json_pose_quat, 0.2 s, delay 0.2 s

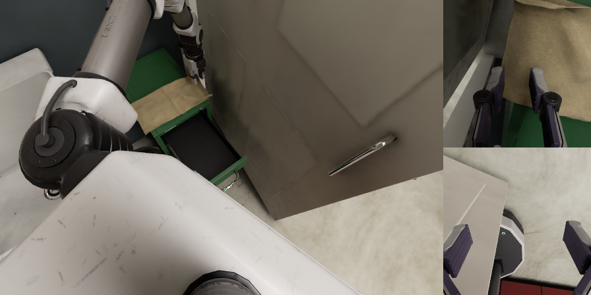R 564 -247 763, 0 0 -100, 0 -100 0, 96. L 547 493 671, 0 -1 -100, -99 15 0, 28. Camera 103 36 1421, 30 23 -93, 60 -80 0
{"right": {"position": [0.564, -0.247, 0.763], "rotation": [0.001, 1.000, 0.000, -0.001], "gripper": 0.096}, "left": {"position": [0.547, 0.493, 0.671], "rotation": [0.004, 0.654, -0.757, 0.002], "gripper": 0.028}}

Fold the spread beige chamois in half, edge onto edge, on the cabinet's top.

{"right": {"position": [0.563, -0.248, 0.763], "rotation": [0.001, 1.000, 0.000, 0.000]}, "left": {"position": [0.532, 0.473, 0.667], "rotation": [0.010, 0.883, -0.469, -0.001], "gripper": 0.011}}
